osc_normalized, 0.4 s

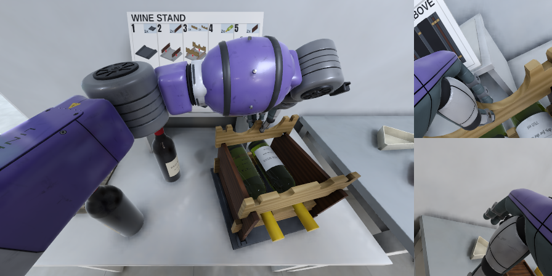R 387 -441 395, 32 -22 -92, 76 -52 39, 96, tips 15 -12 123, 21 106 124, 4 106 125, -13 107 122. L 515 -168 243, 1 -2 -100, -98 -19 -1, 7, tips 16 -35 125, 22 -56 126, 5 -57 125, -12 -56 122. Base. Head 0 43. Camera 172 0 512, 73 0 -68, 0 -100 0

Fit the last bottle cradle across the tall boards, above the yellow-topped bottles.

[0.000, 0.000, 0.000, 0.000, 0.000, 0.000, -1.00, 0.000, 0.000, 0.000, 0.000, 0.000, 0.000, 0.000, 0.000, 0.000, 0.000, 0.000, 0.000, -0.001, -0.002, -0.093, 0.000, 0.000, 0.000, 1.00, 0.000, 0.000, 0.000, 0.000, 0.000, 0.000, 0.000, 0.000, 0.000, 0.000, 0.000, 0.000, 0.000, 0.000, 0.000, 0.000, 0.000]
